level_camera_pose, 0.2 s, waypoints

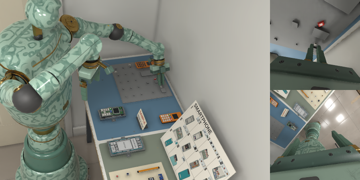R -105 955 998, -1 100 0, -31 0 -95, 110. L 262 1433 1569, 18 91 -39, 91 0 42, 12. Base. Camera 1465, 5 69 72, 100 -7 0
R474739500499600500469500405110 L566858642518591461591500542012 B500500500

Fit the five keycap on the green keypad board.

L566860641518591462591500542012
